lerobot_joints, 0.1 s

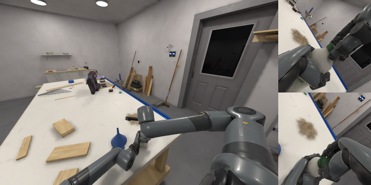R joints 14 95 -25 141 48 -90 107, 465 -352 149, 0 -2 -100, 65 -76 1, 22, tips 16 27 123, 25 68 125, 6 65 125, -14 60 121. L joints 65 -4 -86 49 -110 -17 -93, 456 -391 84, -27 -96 -10, -96 27 1, 16, tips 19 -36 119, 26 -68 121, 6 -69 122, -15 -73 121. Torso joints 679. Camera 123 -53 599, 74 -54 -40, -59 -81 0
{"right_j1.pos": 14.2, "right_j2.pos": 94.6, "right_j3.pos": -24.6, "right_j4.pos": 140.6, "right_j5.pos": 48.2, "right_j6.pos": -89.9, "right_j7.pos": 107.0, "right_grip.pos": 23, "right_thumb_x.pos": 15.6, "right_thumb_y.pos": 27.4, "right_thumb_z.pos": 123.0, "right_index_x.pos": 25.4, "right_index_y.pos": 68.0, "right_index_z.pos": 125.1, "right_middle_x.pos": 5.6, "right_middle_y.pos": 64.7, "right_middle_z.pos": 124.6, "right_ring_x.pos": -13.7, "right_ring_y.pos": 60.0, "right_ring_z.pos": 121.3, "left_j1.pos": 64.9, "left_j2.pos": -3.7, "left_j3.pos": -85.7, "left_j4.pos": 48.8, "left_j5.pos": -109.7, "left_j6.pos": -17.0, "left_j7.pos": -93.4, "left_grip.pos": 17, "left_thumb_x.pos": 18.9, "left_thumb_y.pos": -35.5, "left_thumb_z.pos": 118.8, "left_index_x.pos": 25.6, "left_index_y.pos": -68.3, "left_index_z.pos": 121.3, "left_middle_x.pos": 5.6, "left_middle_y.pos": -68.7, "left_middle_z.pos": 121.7, "left_ring_x.pos": -14.9, "left_ring_y.pos": -72.8, "left_ring_z.pos": 120.7, "t1.pos": 678.6}

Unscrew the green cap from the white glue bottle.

{"right_j1.pos": 14.2, "right_j2.pos": 94.7, "right_j3.pos": -24.4, "right_j4.pos": 140.3, "right_j5.pos": 48.6, "right_j6.pos": -89.6, "right_j7.pos": 106.6, "right_grip.pos": 8, "right_thumb_x.pos": 22.9, "right_thumb_y.pos": 72.8, "right_thumb_z.pos": 99.0, "right_index_x.pos": 22.4, "right_index_y.pos": 35.9, "right_index_z.pos": 111.1, "right_middle_x.pos": 5.6, "right_middle_y.pos": 47.7, "right_middle_z.pos": 117.6, "right_ring_x.pos": -13.8, "right_ring_y.pos": 58.3, "right_ring_z.pos": 121.3, "left_j1.pos": 64.7, "left_j2.pos": -4.5, "left_j3.pos": -86.9, "left_j4.pos": 47.0, "left_j5.pos": -110.5, "left_j6.pos": -18.7, "left_j7.pos": -91.4, "left_grip.pos": 2, "left_thumb_x.pos": 22.9, "left_thumb_y.pos": -68.4, "left_thumb_z.pos": 102.8, "left_index_x.pos": 23.7, "left_index_y.pos": -49.4, "left_index_z.pos": 117.0, "left_middle_x.pos": 5.6, "left_middle_y.pos": -68.2, "left_middle_z.pos": 121.5, "left_ring_x.pos": -14.8, "left_ring_y.pos": -72.9, "left_ring_z.pos": 120.7, "t1.pos": 678.0}
